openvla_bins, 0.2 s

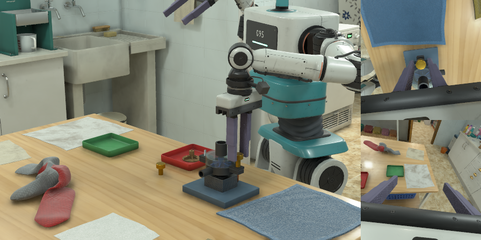R -16 -384 2226, -75 63 -21, -51 -34 79, 128. L 151 89 1566, 1 96 29, -71 21 -67, 37. Base. Camera 668, -1 -96 -29

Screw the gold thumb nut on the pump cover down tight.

128 128 128 128 128 128 255 128 128 128 128 104 121 41 128 128 128
